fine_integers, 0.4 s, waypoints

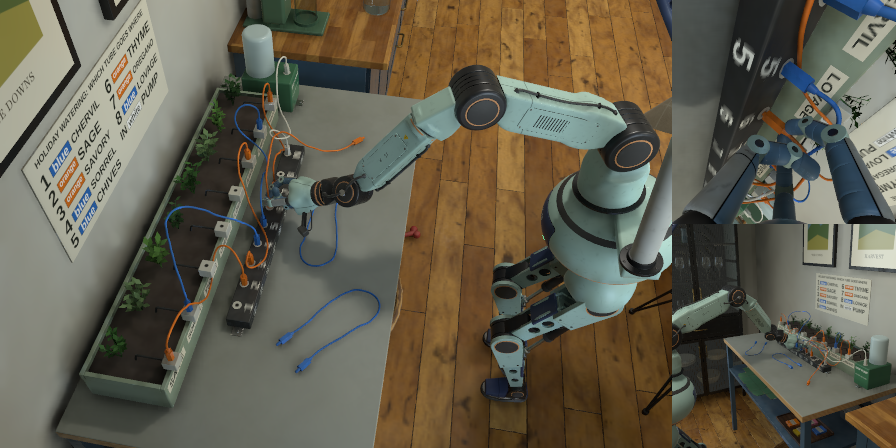R 767 126 885, 86 -16 -48, 48 -4 88, 16, tips 0 27 103, 8 5 143, -9 6 143. Base. Camera 417 1136 2072, 11 -63 -77, -98 -18 1
76720,12562,88454,16387,14332,8055,1576,0,2708,10319,790,550,14349,-924,586,14321,0,0,0

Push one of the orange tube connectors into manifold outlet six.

76690,12486,86206,16439,14402,7992,436,0,2609,10217,-564,-97,13533,444,-158,13483,3,-9,1
